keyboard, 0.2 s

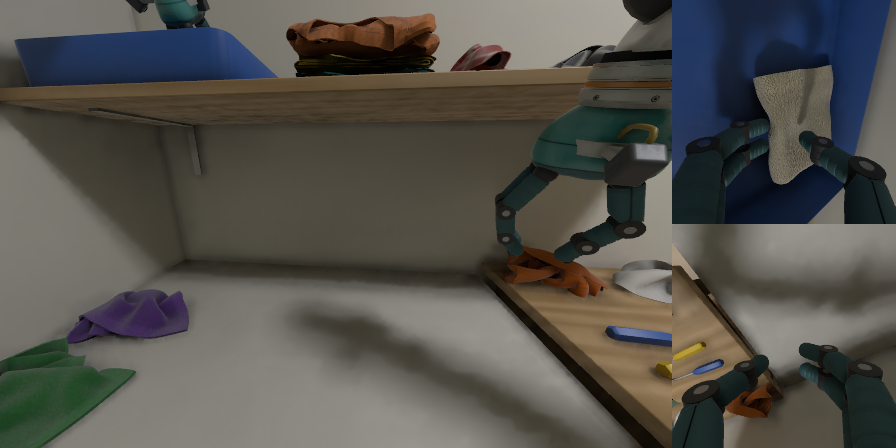R 242 102 246, 3 96 26, -88 -10 46, 31, tips 0 -24 145, 12 23 146, -12 23 146. L -242 -141 509, 3 79 61, 9 -61 79, 30, tips 0 24 145, 12 -23 147, -12 -23 147. Base. Head 3 17. Camera 1085, 0 30 96, 100 0 0

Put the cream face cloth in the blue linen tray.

R> x1 L> r15 s8 x1
